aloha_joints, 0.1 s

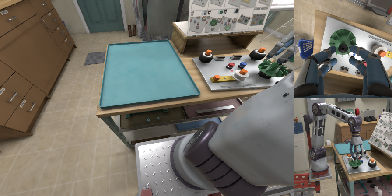R joints 55 11 99 0 70 -162, 593 -399 99, -1 0 -100, -29 96 1, 33, tips 19 -24 147, 18 25 147, -18 24 146, -18 -24 146. Torso joints 156. Base. Camera 318 179 317, 57 -9 -81, -16 -99 0
[0.962, 0.196, 1.734, -0.003, 1.219, -2.831, 0.26, 0.019, -0.024, 0.147, 0.018, 0.025, 0.147, -0.018, 0.024, 0.146, -0.018, -0.024, 0.146, 0.156, 0.000, 0.000, 0.000]

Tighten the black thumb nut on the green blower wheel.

[0.962, 0.195, 1.734, -0.003, 1.219, -2.827, 0.22, 0.019, -0.021, 0.147, 0.018, 0.021, 0.147, -0.018, 0.022, 0.146, -0.018, -0.022, 0.146, 0.156, 0.000, 0.000, 0.000]
